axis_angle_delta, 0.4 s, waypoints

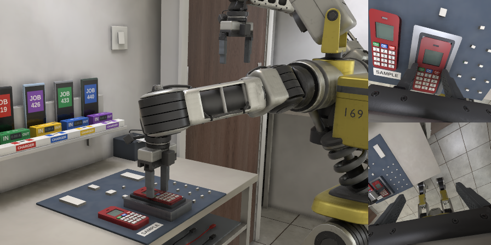R 401 -44 392, 0 0 -100, 0 -100 0, 110. L 328 341 59, 0 0 -100, 23 -97 0, 51. Base. Camera -486 1020 466, 71 -67 -20, -68 -73 2

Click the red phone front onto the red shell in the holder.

right position: 0.0 0.0 0.0
left position: 0.0 0.0 -1.0; rotation: 0.05 -0.22 -0.97 0.4
base: 0.0 0.0 0.0
